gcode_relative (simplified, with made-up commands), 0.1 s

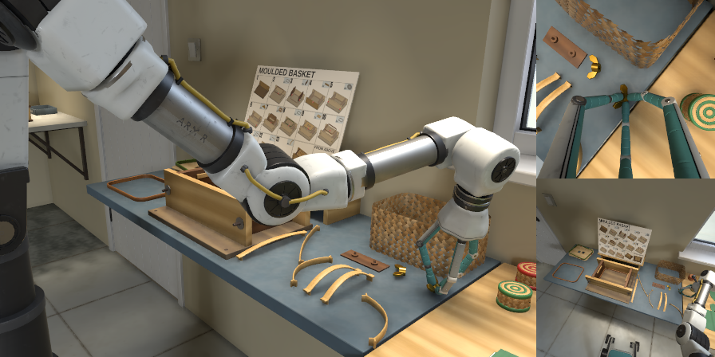R 658 -394 20, 17 25 -95, 5 -97 -25, 8, tips 0 -11 199, 9 5 199, -8 5 199. Base. Camera -170 -720 483, 69 66 -28, 69 -72 0

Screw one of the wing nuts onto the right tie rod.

G91 G1 X-0.4 Y-0.7 Z-0.4 A3.2 B0.3 C0.1 S0.0
M100 (index) 1.0 0.6 0.9
